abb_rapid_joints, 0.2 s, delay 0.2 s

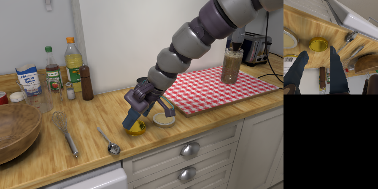R joints 7 16 9 21 -11 6 1, 730 -160 52, 51 -5 -86, 22 97 7, 90. Torso joints 237. Camera 467 406 493, 31 -83 -46, -94 -34 -1
MoveAbsJ [6.5,15.8,9.0,21.2,-11.3,5.6,0.8], vmax, fine, tool0;
g_MoveTo 90.4;
Set_torso [236.6];

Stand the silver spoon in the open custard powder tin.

MoveAbsJ [4.1,16.5,5.8,16.9,-6.9,13.3,11.5], vmax, fine, tool0;
g_MoveTo 55.6;
